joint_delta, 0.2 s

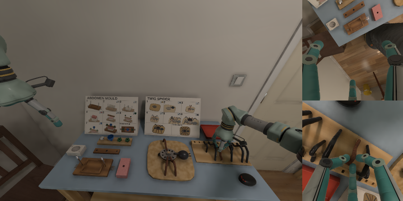R joints 82 53 -93 75 -122 104 82, 516 -417 68, -14 1 -99, 5 100 0, 17, tips 0 -16 147, 14 9 147, -14 8 147. L joints 147 66 -117 106 -116 140 -105, 368 399 396, 0 0 -100, 0 -100 0, 142, tips 0 82 147, 71 -41 147, -71 -41 147. Torso joints 370. Base. Camera 116 1 631, 87 1 -50, 1 -100 0

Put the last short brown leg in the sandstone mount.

R500500500500500500500495t500503499i497498499m503499499
